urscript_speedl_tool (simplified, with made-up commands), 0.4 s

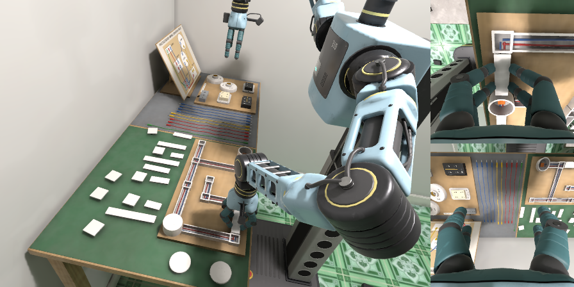R 102 298 978, 0 100 0, -15 0 -99, 112, tips 19 -66 131, 19 66 131, -19 66 131, -19 -66 131. L 131 626 437, 0 100 0, -99 0 16, 18, tips 18 17 130, 19 -17 130, -19 -18 130, -19 16 130. Base. Camera 658, 6 62 79, 99 -10 0

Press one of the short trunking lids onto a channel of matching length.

right: speedl(in_tool([-0.004, 0.002, 0.001, 0.00, 0.00, 0.00]), a=5)
right: rq_move(0)
right: set_thumb([0.000, 0.000, 0.000])
right: set_index([0.000, 0.000, 0.000])
right: set_middle([0.000, 0.000, 0.000])
right: set_ring([0.000, 0.000, 0.000])
left: speedl(in_tool([0.000, 0.002, -0.031, 0.00, 0.00, 0.00]), a=5)
left: rq_move(248)
left: set_thumb([0.000, -0.002, -0.003])
left: set_index([0.000, 0.002, -0.003])
left: set_middle([0.000, 0.002, -0.003])
left: set_ring([0.000, -0.004, -0.005])
set_base([0.000, 0.000, 0.000])
